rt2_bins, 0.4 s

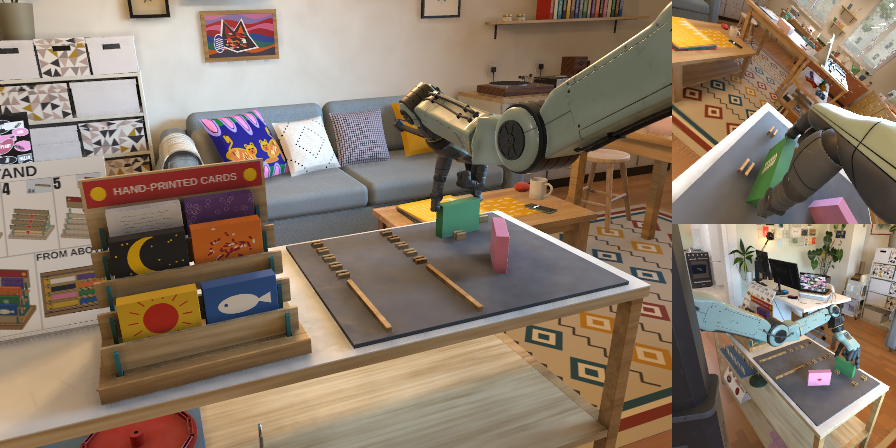R 274 -702 88, -1 0 -100, -86 -51 1, 73, tips 20 -9 148, 20 116 151, 8 52 80, -13 49 71. Base. Camera 463 467 469, 8 -93 -35, -100 -7 -4

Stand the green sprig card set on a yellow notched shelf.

0 129 128 151 128 128 128 126 128 128 128 128 128 128 128 129 127 128 129 126 128 128 128
